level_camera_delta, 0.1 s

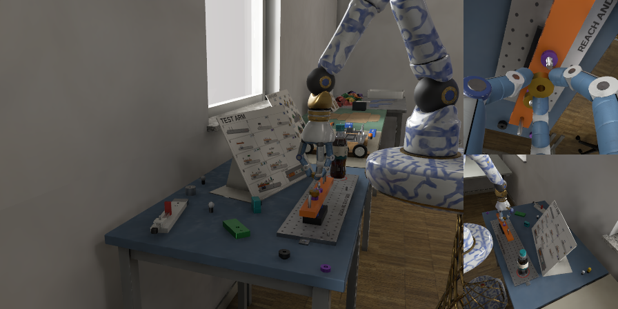R 230 310 1045, -1 100 -1, 85 1 -53, 20, tips 0 -17 147, 15 9 146, -16 9 147. Base. Camera 445, 0 24 97, 100 2 0

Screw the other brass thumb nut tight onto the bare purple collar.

R509506507501483499486t500511495i488494493m514491493 B500500500
